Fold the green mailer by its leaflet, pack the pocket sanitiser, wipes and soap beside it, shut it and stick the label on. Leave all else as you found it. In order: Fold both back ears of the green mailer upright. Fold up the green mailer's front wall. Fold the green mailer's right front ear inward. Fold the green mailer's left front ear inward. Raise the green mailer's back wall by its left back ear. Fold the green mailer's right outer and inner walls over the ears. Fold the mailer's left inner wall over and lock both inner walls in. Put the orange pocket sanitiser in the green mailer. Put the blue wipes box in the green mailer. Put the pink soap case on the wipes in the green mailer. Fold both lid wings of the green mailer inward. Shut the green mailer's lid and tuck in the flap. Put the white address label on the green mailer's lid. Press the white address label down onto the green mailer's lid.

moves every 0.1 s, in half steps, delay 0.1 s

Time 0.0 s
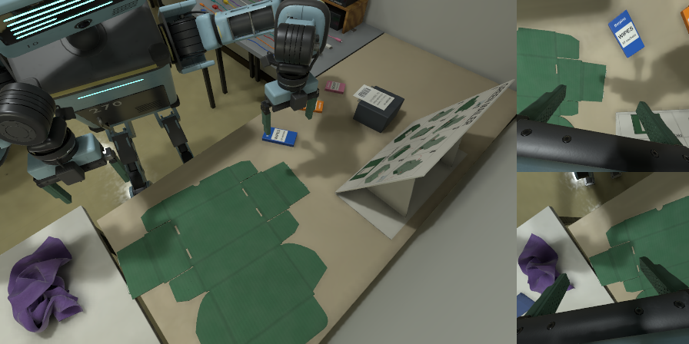C556 R410625325501600499591500542110e334584316 L516630374500600500591500541110e527594447

hold
B500501500
B500505499
B501511498
B501516497
B501521497
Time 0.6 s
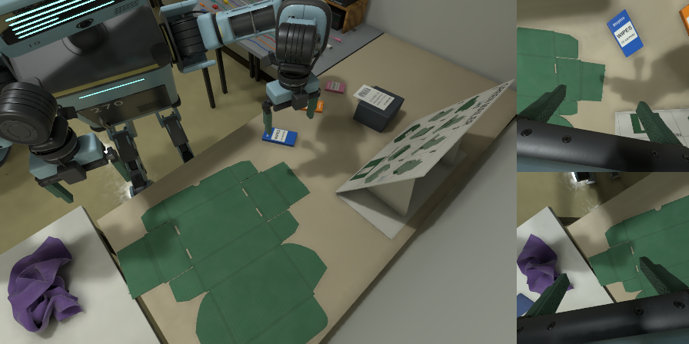C556 R413625326501600500591500542110e338584317 L518630375501600500591499541110e530594448

B501525496
B501528495
B502531494
B502533494
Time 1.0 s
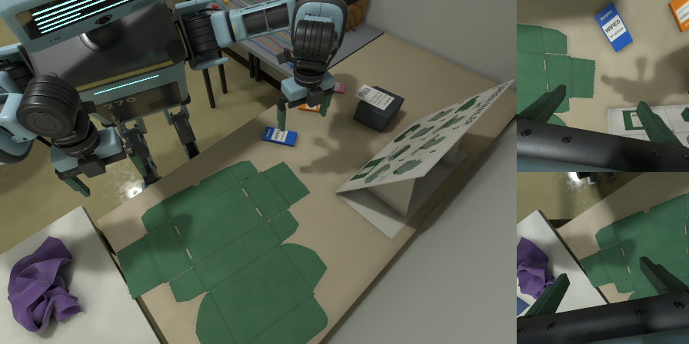C556 R423625330501600500591500541110e347584323 L530630378500600500592499540110e542594450

B502535494
B502536494
B502536493
B502536493
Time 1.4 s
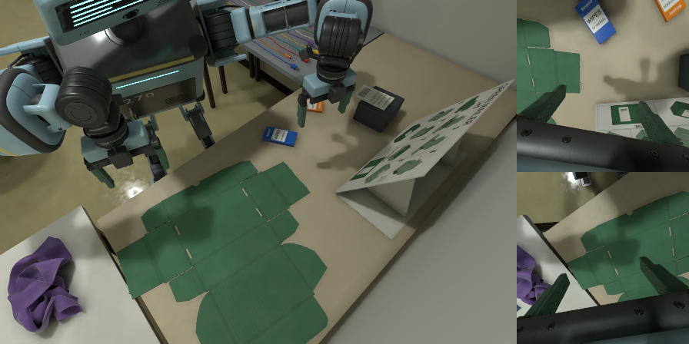C556 R434625335501600499592500539110e359584329 L541630380500600500592500538110e557594453

B502534494
B502532495
B501529495
B501525495
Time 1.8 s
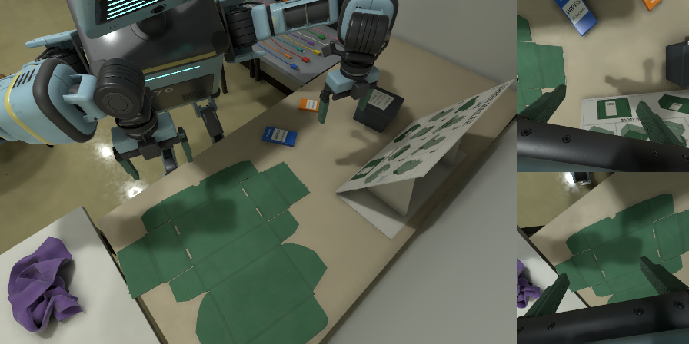C556 R446625339500600499593500537110e371584335 L554630383500600500593500536110e570594455

B501521496
B501516497
B501512498
B500507499
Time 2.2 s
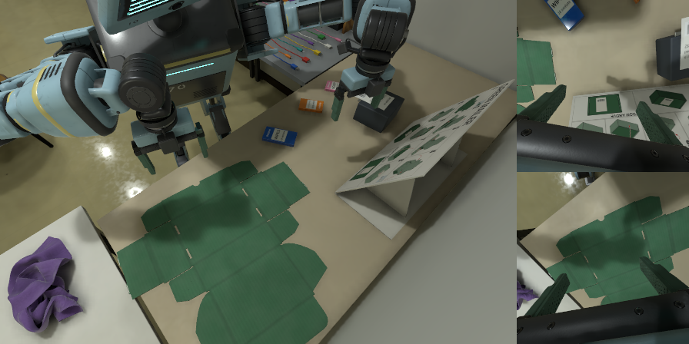C556 R453625342500600499593500536110e377584338 L562630384500600500594500535110e577594456

hold
hold
hold
hold
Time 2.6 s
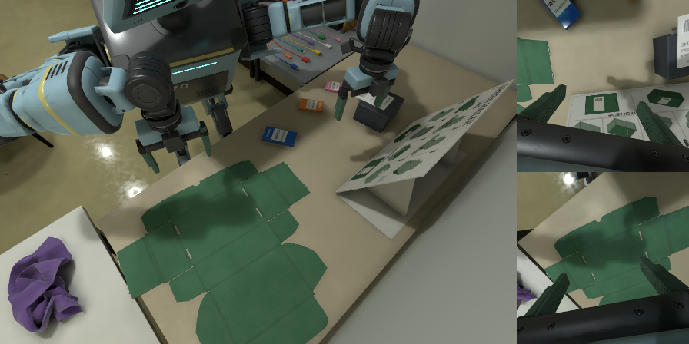C556 R454625342501600499593500536110e377584338 L562630384500600500594500535110e578594456

hold
hold
hold
R530498529525518483460 L469526484499496499460
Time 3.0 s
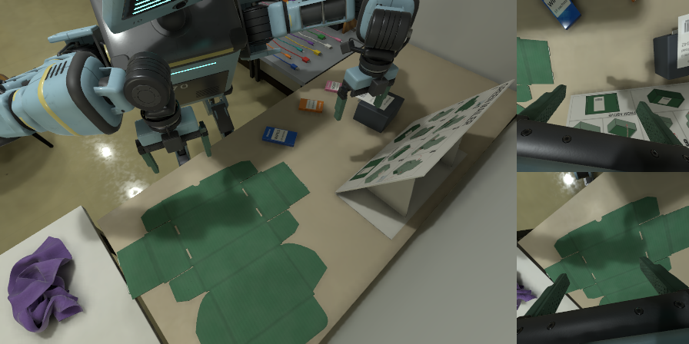C556 R455625343502600502594497535109e377584338 L562631384500600500593500536110e578594456

R560492558549538464460 L436552469497492497460
R569480561560548461460 L423562462499490496460
R569464553562548465460e487536490 L424560463499490496460
R567450543562550468460 L426560465496490496460
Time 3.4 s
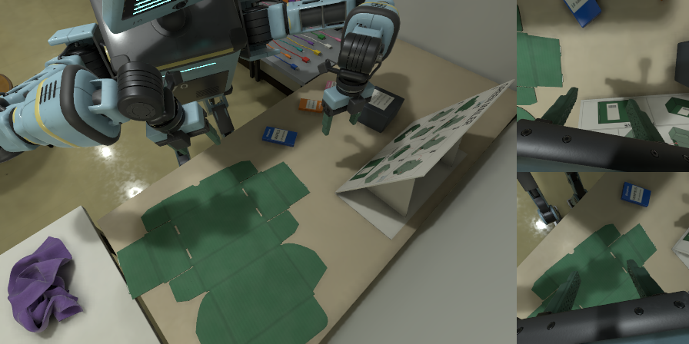C556 R467621354531589534594467498058e375592335 L547642377504600499591497542062e577594447

R566438530565552471460 L427562466496490496460e485494441
R560432513566550475460 L432568467497490497460
R555426498566550478470 L440574470497490497467
R552422484568550479500 L460586481496490496500
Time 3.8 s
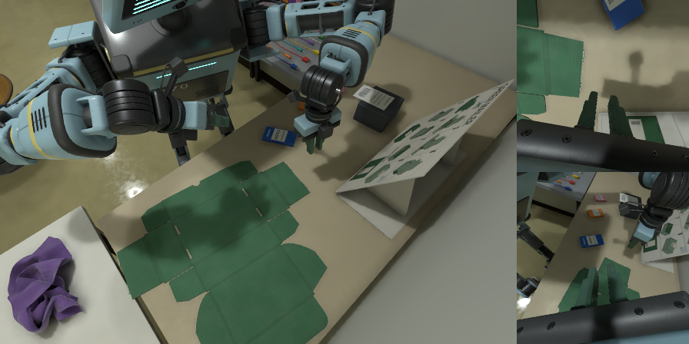C556 R481606358563558552577464447001e373599334 L533657369507600497587495549004e573595433

R546422469568550482500 L481588490496490496500
R539424454569550483500e477516500 L494558497
R531426441569548483500
R523432427569546486500 L501500501
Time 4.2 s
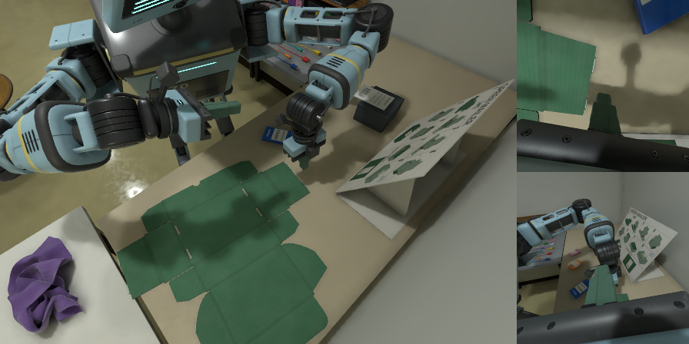C556 R489589349587522545547495412000e369603334 L530670368509599495585494553000e572600428

R517440416571546487500
R508448405572546486500
R498458398572544486500
R488468391573544487500
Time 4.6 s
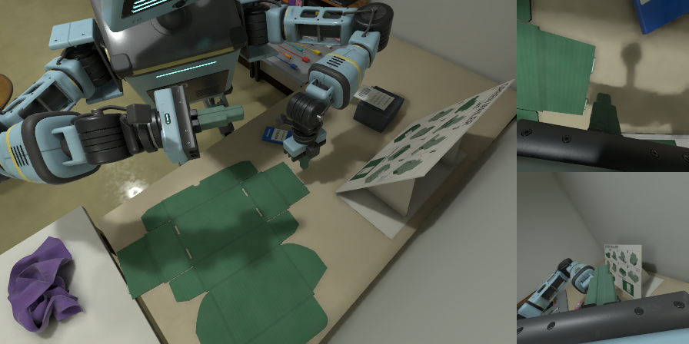C556 R491578328598495518518542411000e365603334 L530670368509599495585495553000e572600429

R482480386572544489500
R475494384571542487500
R467506385572542486500
R456520385573544487500
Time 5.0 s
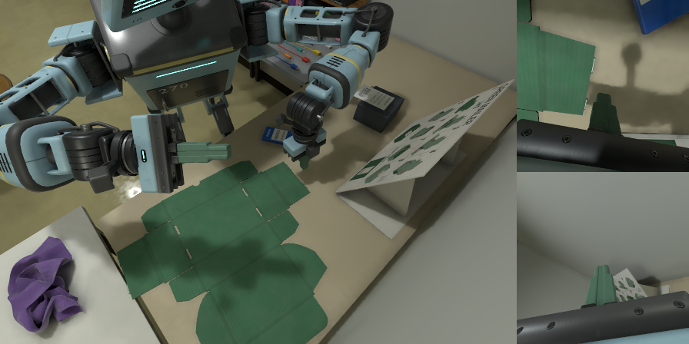C556 R486576303597487480500583444000e360596337 L530670368509599495585495553000e572600429

R449532389573544487500
R443544395572544486500
R436558402571544487500e492458517
R429570412571544487500
